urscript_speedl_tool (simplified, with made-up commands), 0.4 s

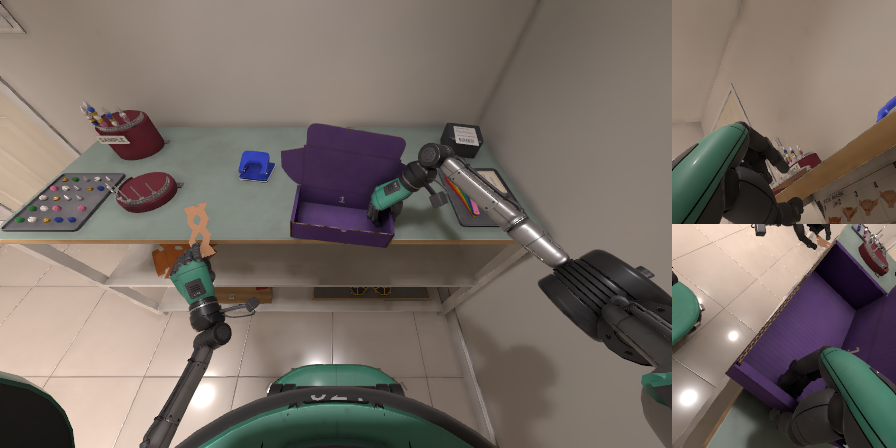R 139 498 392, 14 99 1, -99 14 -2, 7, tips 15 39 124, 23 62 124, 6 61 123, -10 43 55, -23 42 51. L -362 524 307, -42 34 84, 16 94 -30, 17, tips 15 -25 124, 15 -69 125, 6 -43 74, -10 -40 66, -22 -39 60. Base. Head 0 46. Camera 1303, 0 79 61, 100 0 0

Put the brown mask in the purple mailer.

right: speedl(in_tool([0.000, 0.000, 0.000, 0.00, 0.00, 0.00]), a=5)
right: rq_move(253)
right: set_thumb([0.000, 0.000, 0.000])
right: set_index([0.000, 0.000, 0.000])
right: set_middle([0.000, 0.000, 0.000])
right: set_ring([0.000, 0.000, 0.000])
right: set_little([0.000, 0.000, 0.000])
left: speedl(in_tool([-0.001, -0.007, 0.019, 0.00, 0.00, 0.00]), a=5)
left: rq_move(211)
left: set_thumb([0.000, 0.000, 0.000])
left: set_index([0.000, 0.000, 0.000])
left: set_middle([0.000, 0.000, 0.000])
left: set_ring([0.000, 0.000, 0.000])
left: set_little([0.000, 0.000, 0.000])
set_base([0.000, 0.000, 0.000])
set_head([0.00, 0.00])
